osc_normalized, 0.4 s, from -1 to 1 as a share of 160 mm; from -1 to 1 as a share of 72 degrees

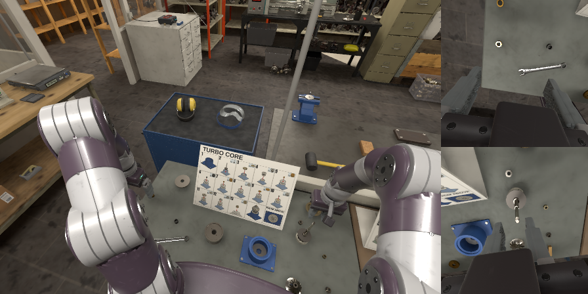R 426 -219 1081, 1 0 -100, 0 -100 0, 32. L 323 433 1113, 0 0 -100, 0 -100 0, 94. Base. Camera 20 23 1762, 67 19 -72, 28 -96 0

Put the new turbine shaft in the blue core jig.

[-0.056, -0.030, -0.185, 0.000, 0.000, 0.000, 0.32, 0.000, 0.000, 0.000, 0.000, 0.000, 0.000, -1.00, 0.000, 0.000, 0.000]
